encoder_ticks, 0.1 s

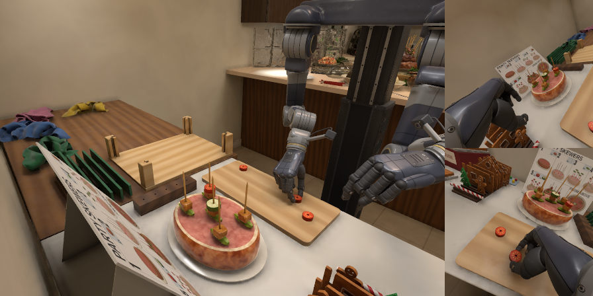R joints -11 -9 -27 109 -15 -62 45, 366 18 29, 0 31 -95, 100 -1 0, 14, tips 15 25 124, 15 64 125, 7 44 69, -10 40 61, -21 39 56. L joints 6 19 26 105 51 -92 -44, 495 210 193, 27 -40 -88, -78 44 -44, 18, tips 15 -23 125, 16 -70 126, 6 -44 74, -10 -40 66, -22 -39 59. Torso joints 619. Base. Camera 965 328 489, -62 -66 -43, -73 68 1
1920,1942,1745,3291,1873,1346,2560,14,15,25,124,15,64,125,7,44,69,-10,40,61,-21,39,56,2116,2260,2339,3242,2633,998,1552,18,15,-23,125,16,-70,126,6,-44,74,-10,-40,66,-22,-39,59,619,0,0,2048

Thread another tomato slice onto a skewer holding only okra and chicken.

1918,1956,1740,3317,1877,1306,2559,0,16,31,123,16,60,124,7,44,68,-10,41,60,-21,40,55,2116,2260,2339,3242,2633,998,1552,19,15,-24,125,16,-70,126,6,-43,74,-10,-40,66,-22,-39,59,619,0,0,2048
